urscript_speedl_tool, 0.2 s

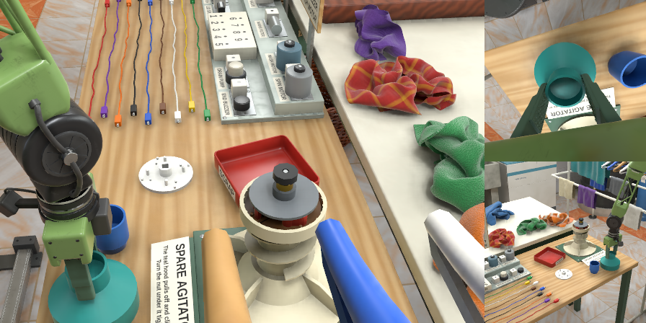R -204 593 474, 0 100 0, -12 0 99, 55. Camera 665, 1 64 77, 100 -1 0

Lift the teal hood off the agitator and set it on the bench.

speedl(in_tool([0.001, 0.002, 0.014, 0.00, 0.00, 0.00]), a=5)
rq_move(147)
